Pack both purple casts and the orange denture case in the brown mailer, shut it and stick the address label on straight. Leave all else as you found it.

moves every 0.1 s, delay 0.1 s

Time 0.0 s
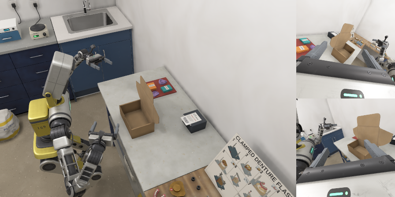C543 R443740460513507599599501487110e402800402 L426738588579507440442481421110e335786638

hold
R500497500 L500497500
R500490500e500490500 L500490500e500490500
R500483500e500482501 L500483500e500483499
R500479500e499479501 L500479500e500480499
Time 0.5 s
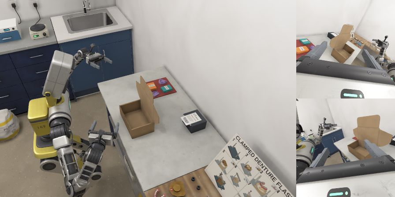C543 R443737460513507599599501487110e402798402 L426734588580507440442481421110e335784638

R500481500e499481501 L500481500e500481499
R500487500e500486500 L500487500e500487500
R500495500 L500495500
hold
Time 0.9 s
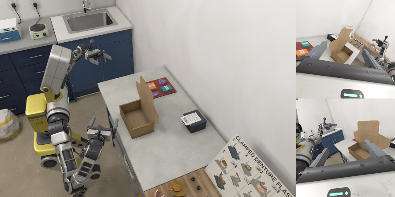C543 R443730460513507599599501487110e402790402 L426728588579507440442481421110e335776638

hold
hold
R512504508501501503500 L505514497500499501500
R525509517503502507500 L511530493500498503500
R535512524504503510500 L516542491500498504500
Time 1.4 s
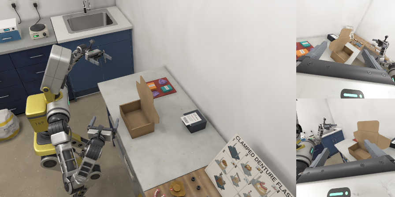C543 R444731462513507599599503487110e402790402 L427730588580507440442481421110e335777637

R540514527505504511500 L517546490500497505500
R542515528505505511500 L517549489501496506500
R543515528505505512500 L516549488501495507500
R543515528505505512500 L513543489502493510500
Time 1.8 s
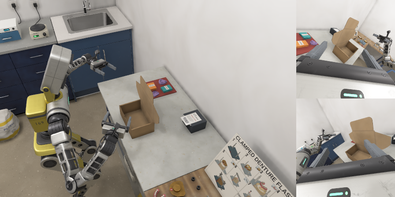C543 R463737475518502598596522482110e406786402 L435752583582515445449476418110e332782635

R543516529504506512500 L509534490504492513500
R541518529502507513500 L506523494505491515500
R538519529499508513500 L506513500505490515500
R530519526495509512500 L505505502506489514500
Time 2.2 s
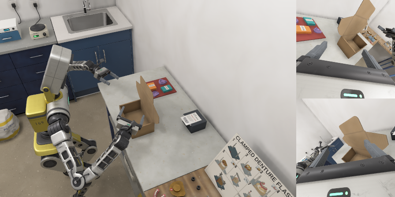C543 R481745487526503597588540476110e415782405 L439765579583534456464473411110e337771639

R519517521491510511500 L502500501506489514500
R507515513488510509500 L498496499505490514500
R498512507486509508500 L495494498505490514500
R491510503485507506500 L491495496506490514500
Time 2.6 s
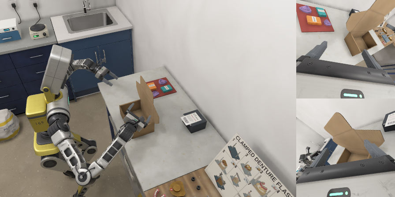C543 R487752495537521591577548458110e419773404 L439765579580553473484474405110e355773639

R487508500484506505500 L487496494506490515500
R484507498483506504500 L484497494506490515500
R483506496483506504500 L482499494506490514500e536475491
R482506496483506504500 L481500495506490514500e529471493
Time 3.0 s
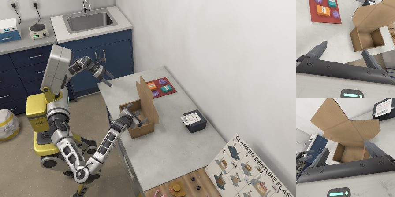C543 R482755495542541581570542442110e419767402 L434763577571569487502480402110e370768636

R481506496483506503500 L482499496506490514500e526469492
R481507496483505503500 L486498497506490514500e524469491
R481506495483505504500 L488496498506491514500
R481506495483505504500 L491496499505492512500
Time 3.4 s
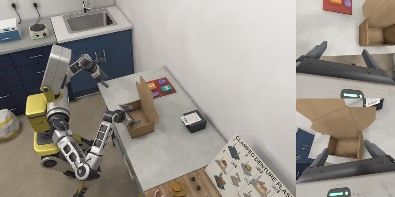C543 R473758493546564561562526426110e424761405 L426763575554584506522493403110e384752631

R482505496483505504500 L493497499503494509500e504473496
R481505496483505504500 L496498499502497505500e499480499
R481505495484505504500
R485504495486505503500
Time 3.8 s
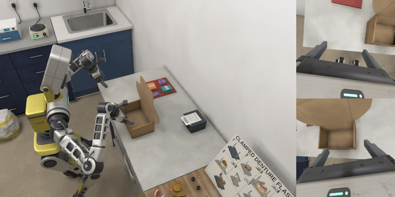C543 R465760491546579539554509416110e432758412 L424761575543589514529501404110e385745630

R489502496489504502500
R494501498e504491505
hold
hold
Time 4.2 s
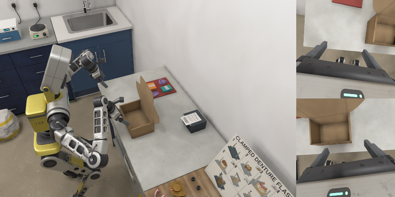C543 R461761490546585527550500413110e435755415 L424762575543589513529500404110e385745630

hold
B500500499
B503500491
B508500476
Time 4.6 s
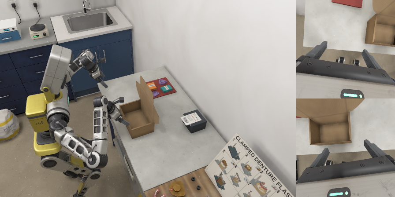C543 R461761489546585526549500413110e434755414 L424761574544589513528500404110e387745630

B513500459
R500501499 L501500499 B517499446
B520499437
R500500499 L501500499 B521499432
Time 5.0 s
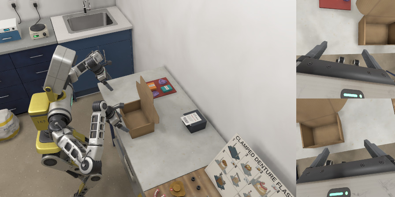C543 R463761476549585520538500408110e428755407 L437761565545589507516500401110e403745627

B521499433
B519498438
B516499448
B512499462
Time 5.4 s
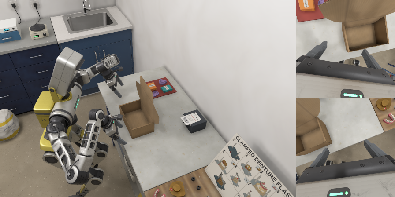C543 R463761454552585510518500402110e411755393 L457762547545589498495500400110e439745612

B507500478
R500500501 L499499501
R500500501 L499499501
hold
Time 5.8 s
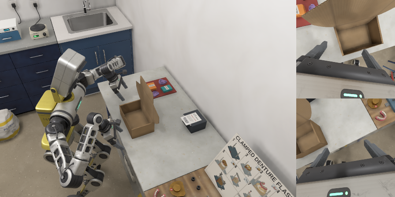C543 R462761450553585508514500401110e409755391 L459761543545589496491500400110e445745609

hold
hold
L503507514500505501473e483503523
L507514529501511501500e463504544
